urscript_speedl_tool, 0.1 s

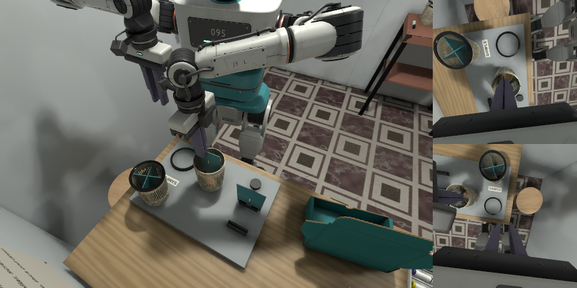R -180 416 528, 0 100 0, -87 0 50, 22. L -57 500 390, 6 100 -4, 49 0 87, 1. Base. Camera 664, -3 77 64, 100 3 0

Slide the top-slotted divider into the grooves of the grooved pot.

speedl(in_tool([0.000, 0.000, 0.000, 0.00, 0.00, 0.00]), a=5) # right
rq_move(212) # right
speedl(in_tool([-0.009, 0.003, 0.087, 0.02, 0.17, 0.00]), a=5) # left
rq_move(255) # left
set_base([0.000, 0.000, 0.00])
